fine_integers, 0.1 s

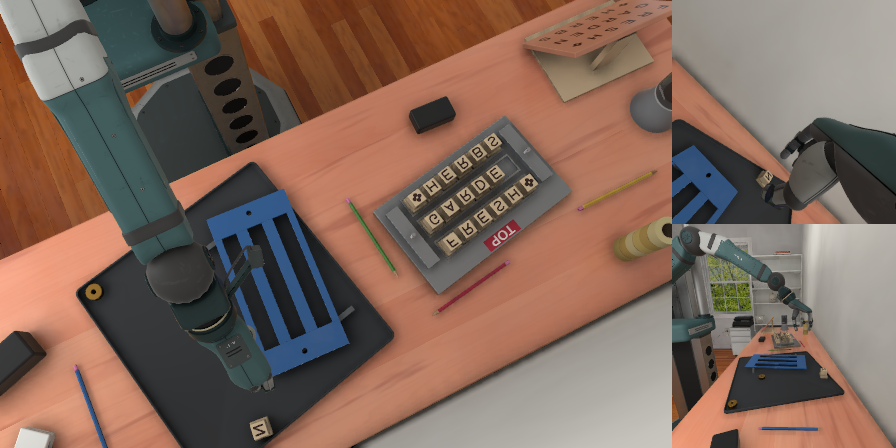R 45 704 972, 3 2 -100, -4 100 2, 29, tips 15 17 125, 15 77 125, 7 44 74. Base. Camera -58 769 1849, -10 -22 -97, -90 43 0
4456,70442,97191,-559,31152,349,2860,1541,1686,12456,1539,7729,12548,656,4364,7419,0,0,0

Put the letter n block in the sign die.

6375,73437,93293,342,31387,376,2944,1557,1598,12455,1543,7784,12545,655,4366,7431,0,0,-2
